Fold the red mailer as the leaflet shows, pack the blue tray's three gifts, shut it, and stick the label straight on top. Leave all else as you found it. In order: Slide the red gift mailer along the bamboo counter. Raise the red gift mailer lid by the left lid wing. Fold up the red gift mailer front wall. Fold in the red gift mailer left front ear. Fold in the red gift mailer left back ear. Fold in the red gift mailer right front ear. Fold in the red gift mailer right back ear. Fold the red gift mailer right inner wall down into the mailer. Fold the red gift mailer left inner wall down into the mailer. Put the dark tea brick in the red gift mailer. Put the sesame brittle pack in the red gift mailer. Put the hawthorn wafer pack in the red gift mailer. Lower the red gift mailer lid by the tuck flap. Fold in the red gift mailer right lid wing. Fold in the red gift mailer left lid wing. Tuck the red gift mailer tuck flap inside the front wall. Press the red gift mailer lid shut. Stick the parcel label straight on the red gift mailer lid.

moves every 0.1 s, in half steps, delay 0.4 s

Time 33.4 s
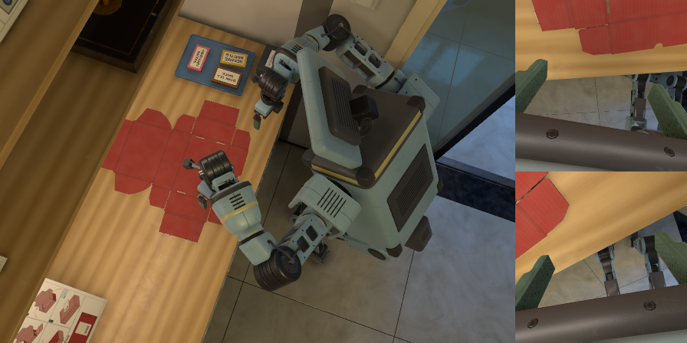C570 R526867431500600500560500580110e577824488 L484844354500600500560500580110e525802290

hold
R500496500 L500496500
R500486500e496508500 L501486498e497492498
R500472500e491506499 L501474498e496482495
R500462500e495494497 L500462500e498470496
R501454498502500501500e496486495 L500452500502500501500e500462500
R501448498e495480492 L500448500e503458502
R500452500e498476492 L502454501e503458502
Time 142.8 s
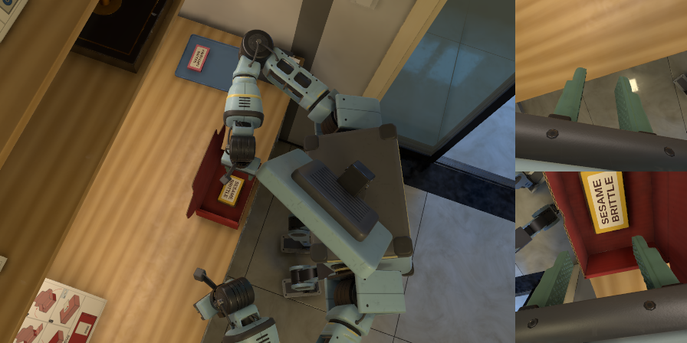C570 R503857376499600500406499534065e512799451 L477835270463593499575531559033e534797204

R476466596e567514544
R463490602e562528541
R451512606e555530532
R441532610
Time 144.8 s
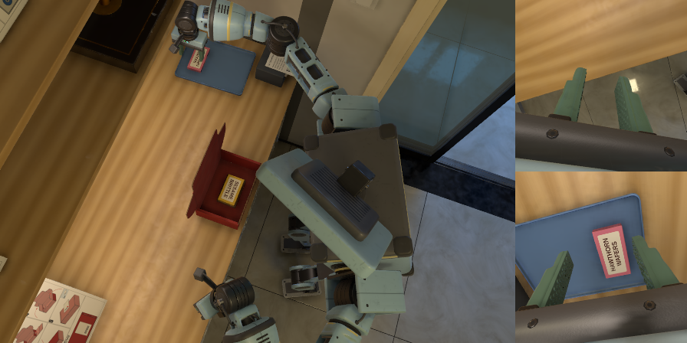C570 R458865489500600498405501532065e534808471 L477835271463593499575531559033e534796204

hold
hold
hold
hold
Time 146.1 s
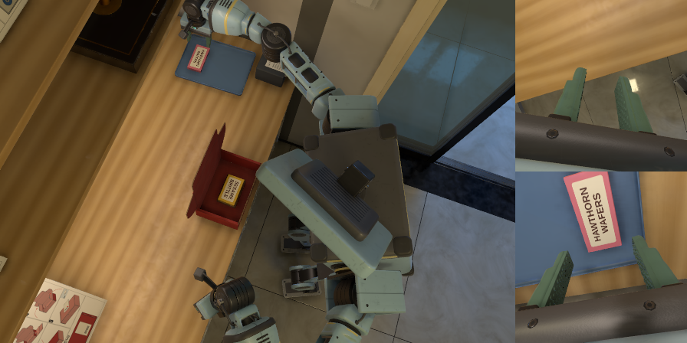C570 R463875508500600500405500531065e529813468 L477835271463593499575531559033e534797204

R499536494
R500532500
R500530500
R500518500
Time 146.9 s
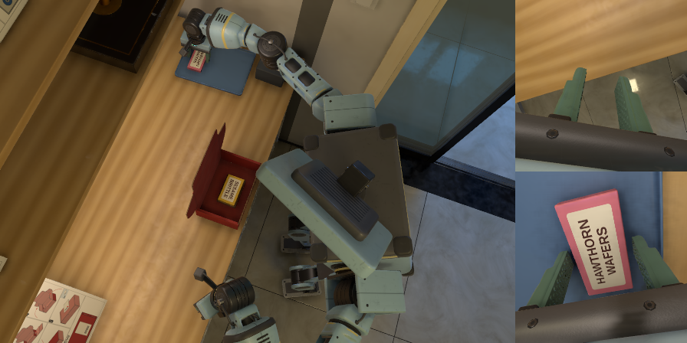C570 R462894503500600500404500529065e528821466 L477835271463593499575531559033e534797204

hold
hold
hold
R500500500500502500492
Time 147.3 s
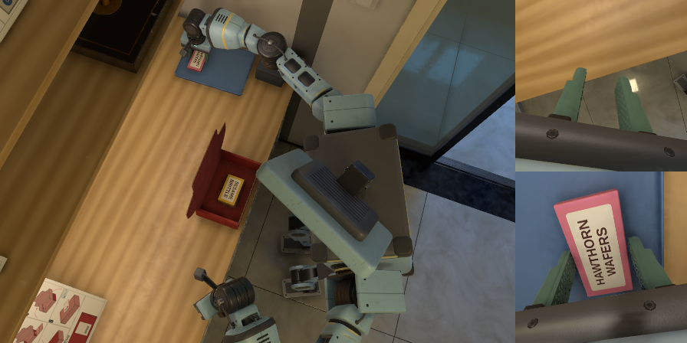C570 R462894503500600500404500529055e528822466 L477835271463593499575531559033e534797204

hold
hold
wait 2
R501498498
hold
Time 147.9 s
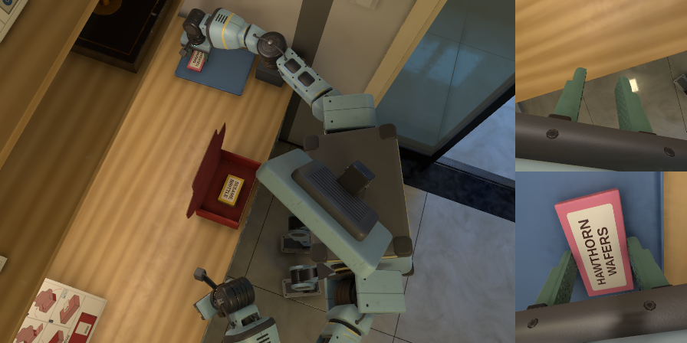C570 R462894503500600500404500529054e528822466 L477835271463593499575531559033e534797204

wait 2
R500482500
R500462500
R498436496e510464511
R494418487e509456512
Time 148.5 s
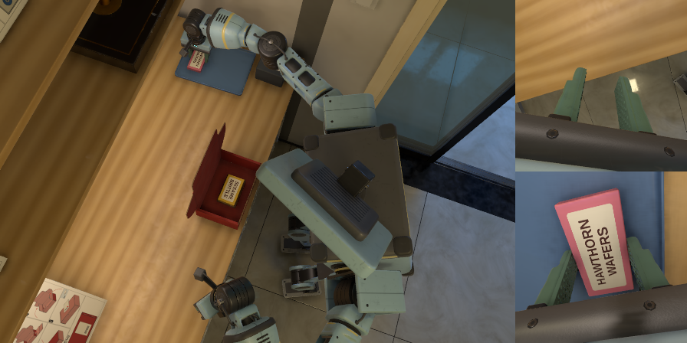C570 R462893503500600500404500529054e528821466 L477835271463593499575531559033e534797204

R481418458
R468432426
R466438406
R479442397
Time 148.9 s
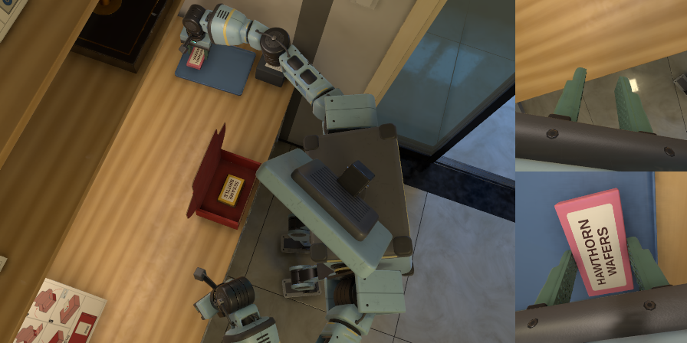C570 R462885503500600500404500529054e530817468 L477835271463593499575531559033e534796204

R509442398498502499500
R537440403e540476523
R557438404
R568438406
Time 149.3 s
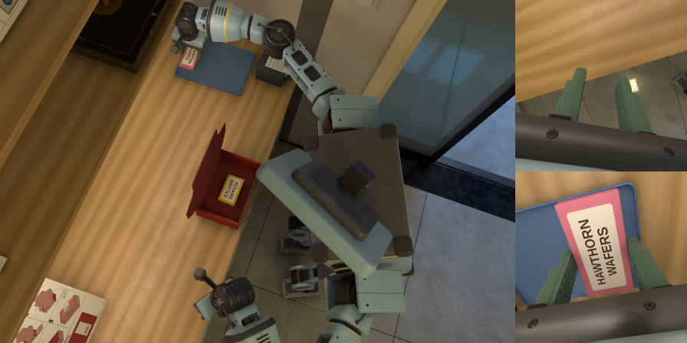C570 R456869488500600500404499529054e532810469 L477835271463593499575531559033e534797204

R572438406
R572438406498502499500
R572438406
R572438406
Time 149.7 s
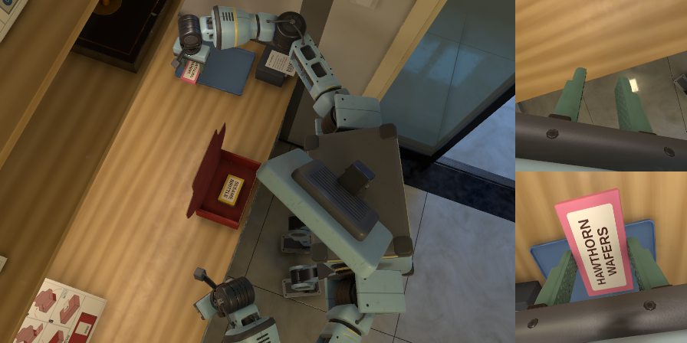C570 R463856466499600501405499530054e540805474 L477835271463593499575531559033e534796204

R571438405e503478499
R571440405498502496500e494474494 Le500496500
R568444406e485472491
R562456407
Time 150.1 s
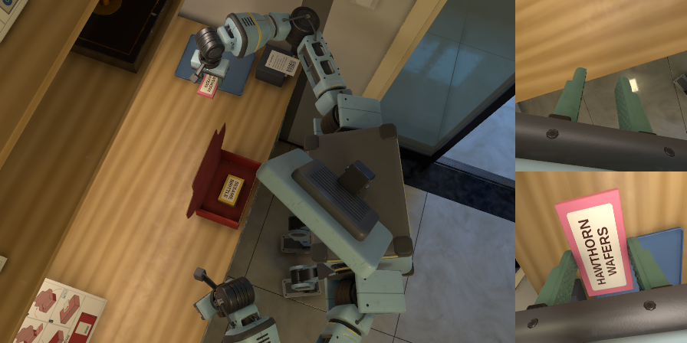C570 R479842446499600501405498531054e548804477 L477835271463593499575531559033e534796204

R552470408498500499500
R543496409
R529522407
R516544409497502498500e446482466
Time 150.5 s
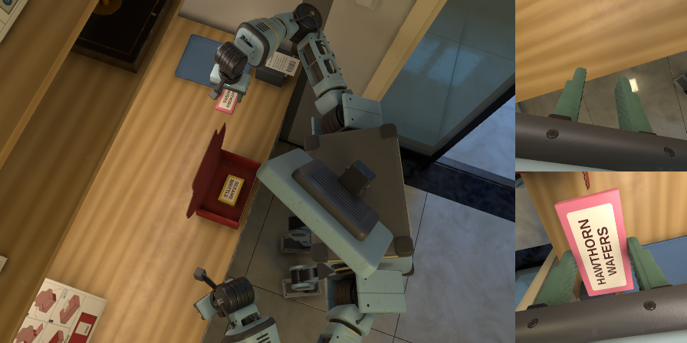C570 R495829425500600501405499532054e547799476 L477835271463593499575530559033e534796204

R504568411e439492462
R494586411e427506455
R488598413498500499500e422516444
R487600412
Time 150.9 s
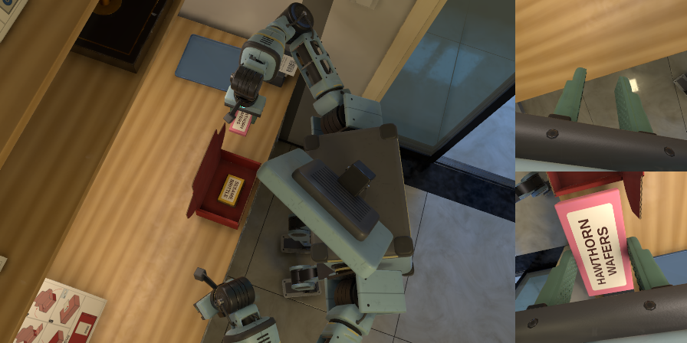C570 R504827405499600501405499532054e538794471 L477835271463593499575531559033e534796204

R488604413498502499500
R490596418
R492560448
R498522480
